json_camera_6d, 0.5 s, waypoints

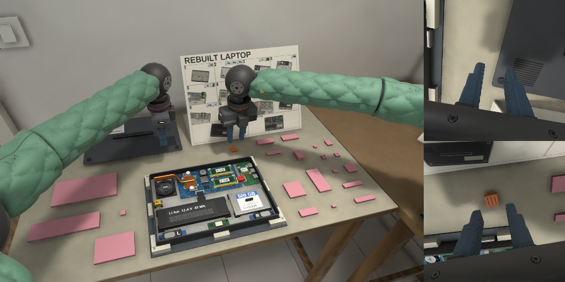R 79 -11 884, -1 75 66, 94 -22 26, 31. L -156 -8 852, -2 75 66, -25 -64 73, 26. Camera 635, 1 -75 -66
{"right": {"position": [0.079, -0.011, 0.884], "rotation": [-0.336, -0.625, 0.705, 0.942, -0.218, 0.256], "gripper": 0.031}, "left": {"position": [-0.156, -0.008, 0.852], "rotation": [-0.969, 0.148, -0.197, -0.246, -0.643, 0.726], "gripper": 0.026}}

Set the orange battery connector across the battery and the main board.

{"right": {"position": [0.074, -0.003, 0.892], "rotation": [-0.335, -0.629, 0.701, 0.942, -0.217, 0.255], "gripper": 0.031}, "left": {"position": [-0.268, -0.054, 0.926], "rotation": [-0.969, 0.143, -0.201, -0.245, -0.650, 0.719], "gripper": 0.026}}
